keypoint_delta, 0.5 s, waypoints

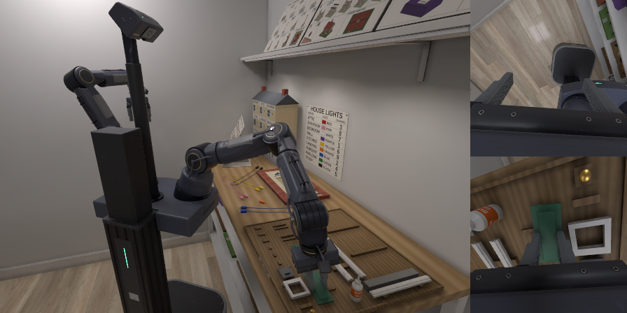R 209 559 548, 17 98 5, -98 17 -9, 25. L -533 240 1397, 0 100 0, 94 0 -34, 110. Base. Camera 1471, -1 32 95, 100 3 0

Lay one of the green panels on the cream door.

R500468501476505498524497503 L500500500500500500500500500 B500500500
